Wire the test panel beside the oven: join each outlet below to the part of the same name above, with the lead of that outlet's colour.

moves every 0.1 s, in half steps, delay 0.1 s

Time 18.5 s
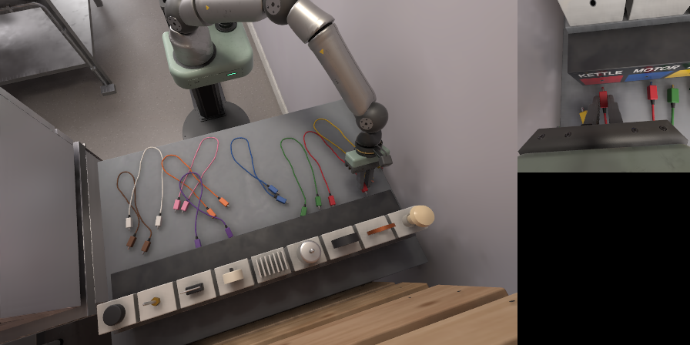C568 R578693316515585449404500471013e511612408

R501500492
R504500484502500500500
R504502484
R506500487
R504500486
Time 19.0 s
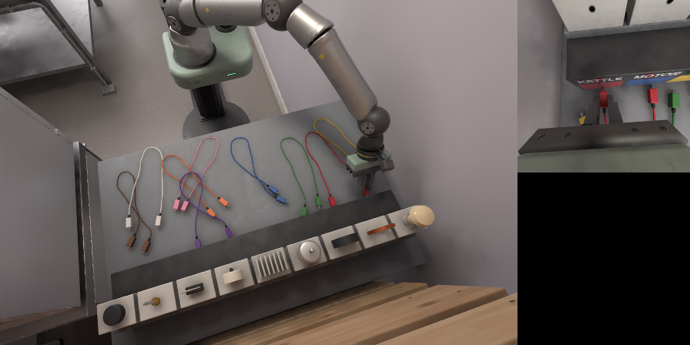C568 R578694313515585450404500471013e511614406

R504500484
R502500482
R503502480
R502502482
R502502482
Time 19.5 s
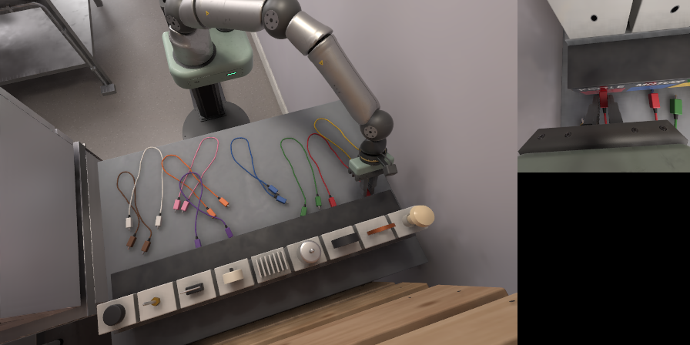C568 R579693311515586451404500471013e511618402

hold
R502502484
R501502490
R499502494
R499502496
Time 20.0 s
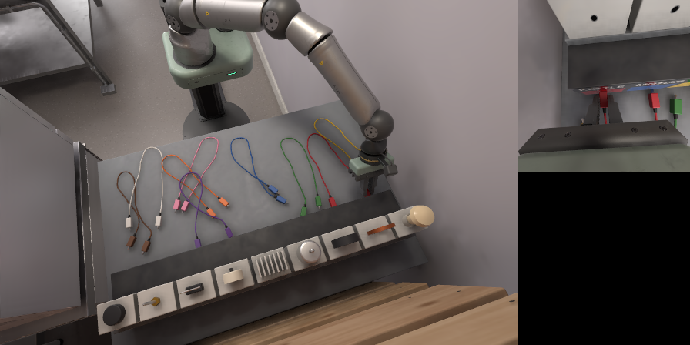C568 R579693311515586451404500471013e511618402

hold
hold
R498502498
R498502502
hold
R498502502500500500519
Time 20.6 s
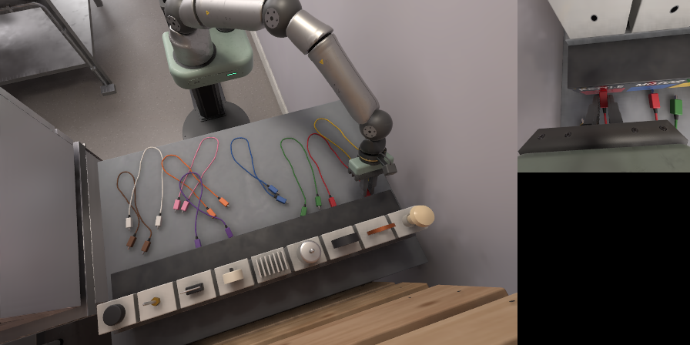C568 R579693311516585450404500471013e511617403

hold
hold
hold
hold
hold
R494478511
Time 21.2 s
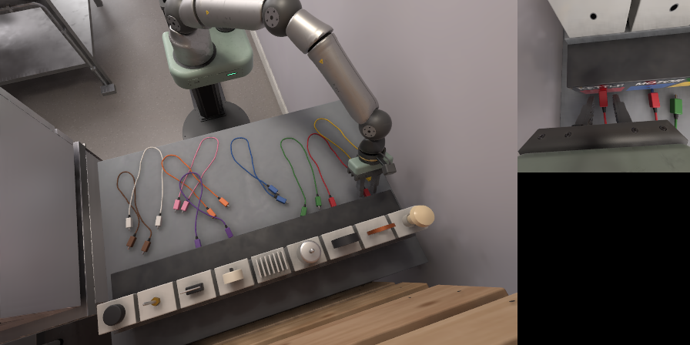C568 R579694311516585450404500471032e511617403

R485458522e496456528
R461454517500504500500
R433468501500508500500
R413480486500510500500
R408492479500512500500
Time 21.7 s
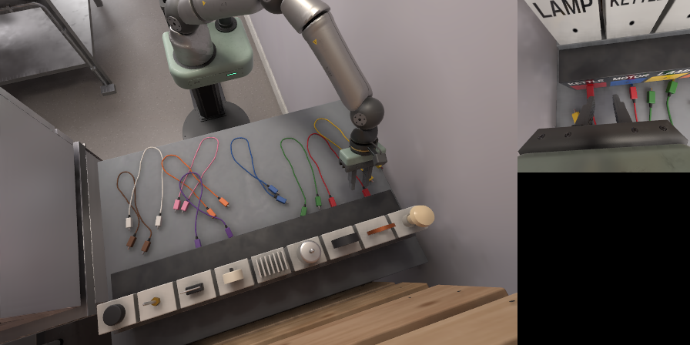C568 R568685313514585449403500474032e508605409

R422508481500510500500
R445516488500506502500
R473514494500504502500
hold
hold
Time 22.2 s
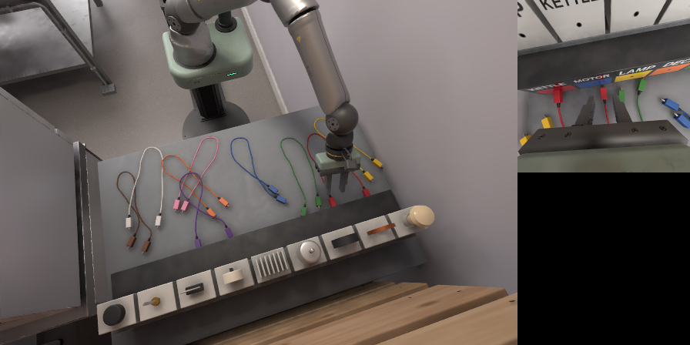C568 R553687310510585448402500481032e503598409

hold
R503522490500494500500
R505542480500490500500
R503544480500492500500
R504534486
R503530490
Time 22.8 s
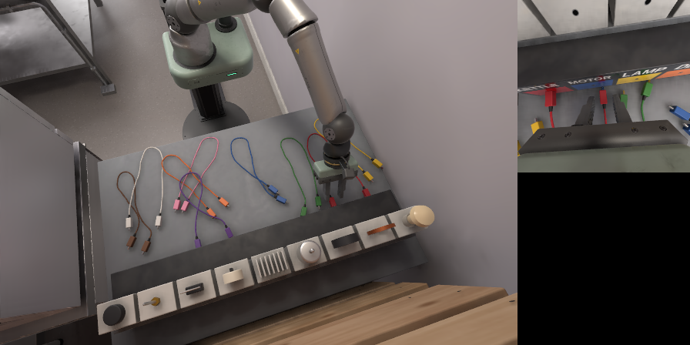C568 R553693307512585449403500476032e503602405

R501528492
R500516498500498500500
R502504500
hold
R500500500500500500468
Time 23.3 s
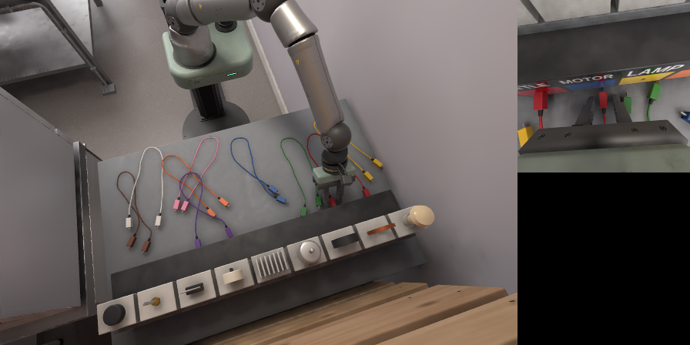C568 R554699305513585449403500475032e504605402

R500500500
hold
hold
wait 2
R499472506
R498444512
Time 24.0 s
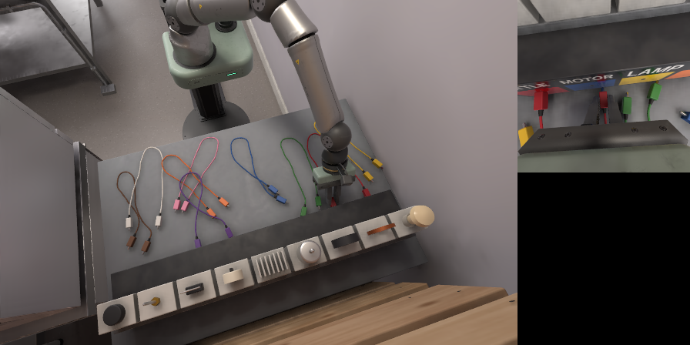C568 R554699305513585449403500475013e504605402

R498422516
R499416510500498500500
R509414493500496500500
R520422472500496500500
R529452453502496500500
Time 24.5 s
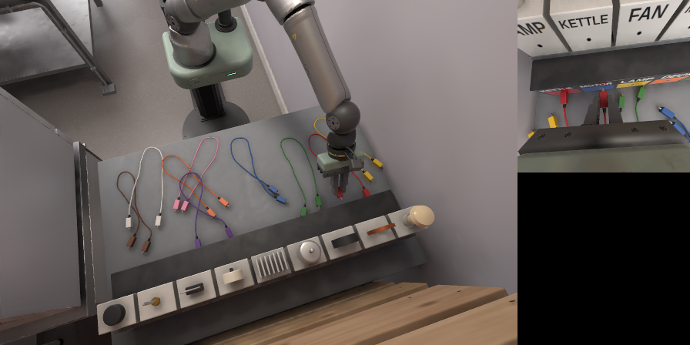C568 R555679307514585449404500473013e499595406

R532478442500496500500
R526496443
R518498456
R509500475
hold
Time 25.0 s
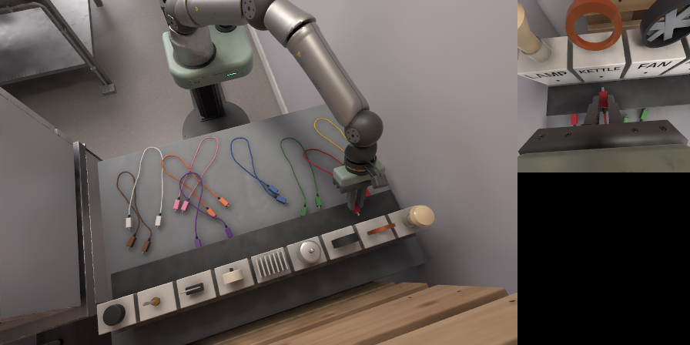C568 R561672294515585449404500471013e499607395

R500498500
hold
hold
hold
R503498494
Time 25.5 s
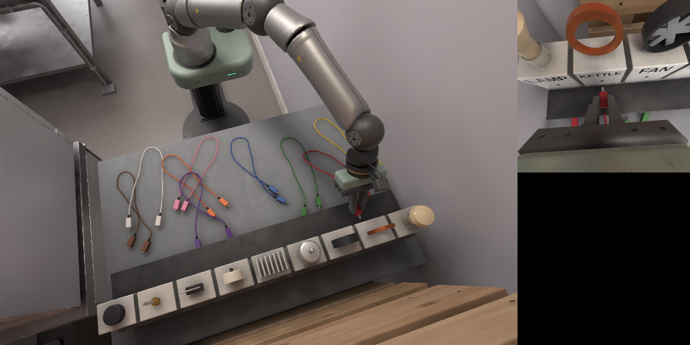C568 R562672293515585449404500471013e499608394

R506498487
R504502484
R504502486
R504498486
R502500484
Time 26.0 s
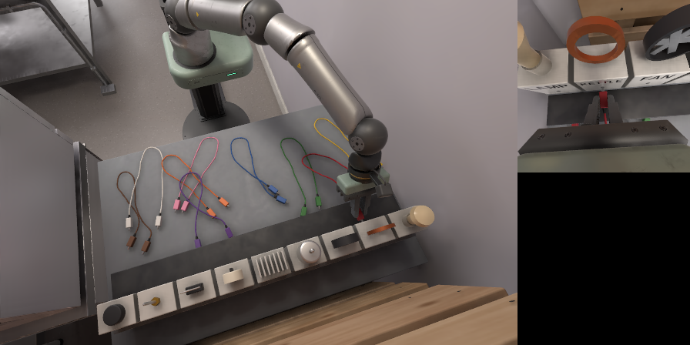C568 R563671289515585449404500471013e499612391

R504500484
R504500484
R502500484
R502500486
hold
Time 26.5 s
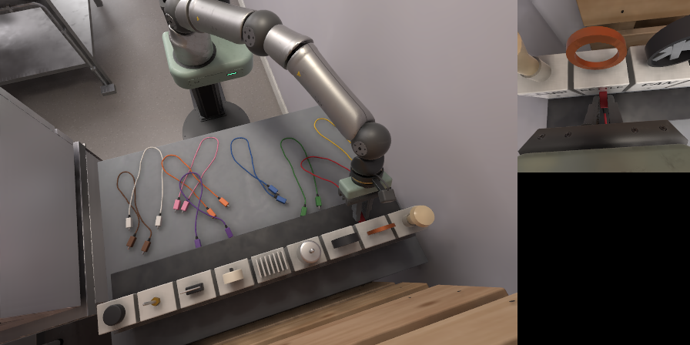C568 R564672287515585450404500471013e499618388

hold
R501500492
R501500496
hold
R499500496
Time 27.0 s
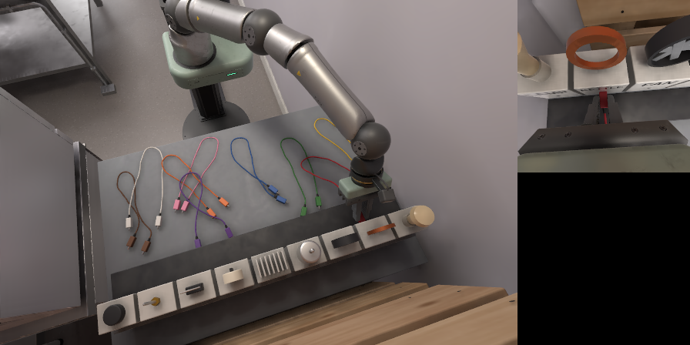C568 R564672287515585450404500471013e499617388

hold
hold
R500500500
R500500502
hold
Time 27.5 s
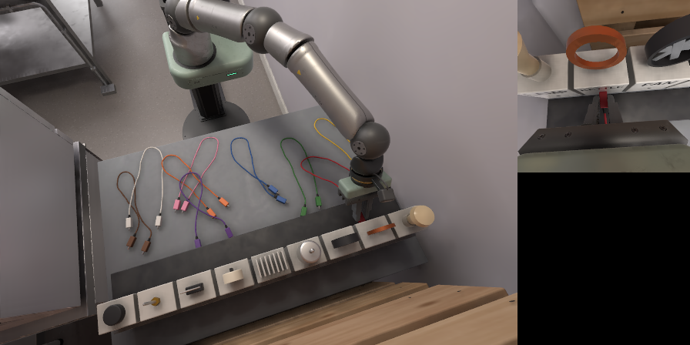C568 R564672287515585449404500471013e499616388

R500500502500500500519
hold
hold
hold
hold
hold
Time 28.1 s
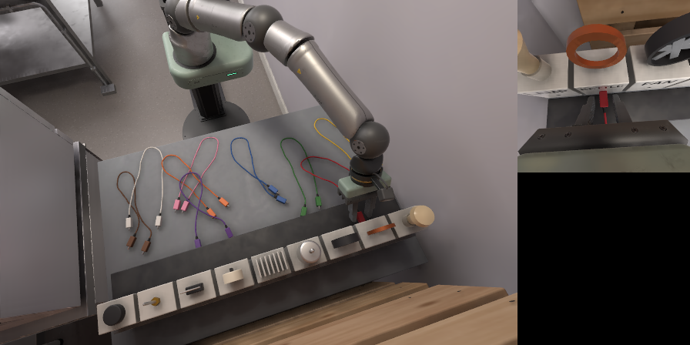C568 R564672288515585449404500471032e499615389

R494478513
R484462526500496500500
R461468533500488500500
R435492532500480500500
R417508533500472500500
